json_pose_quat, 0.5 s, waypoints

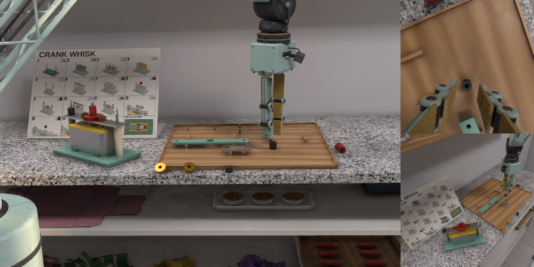R 8 -839 69, 1 2 -100, -34 94 1, 40. Base. Camera -1131 209 492, 79 -55 -27, -58 -81 -3
{"arm": {"position": [0.008, -0.839, 0.069], "rotation": [0.006, -0.173, 0.985, 0.008], "gripper": 0.040}, "base": [0.000, 0.000, 0.000]}

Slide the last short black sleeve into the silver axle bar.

{"arm": {"position": [0.006, -0.842, 0.036], "rotation": [0.000, -0.173, 0.985, 0.001]}}
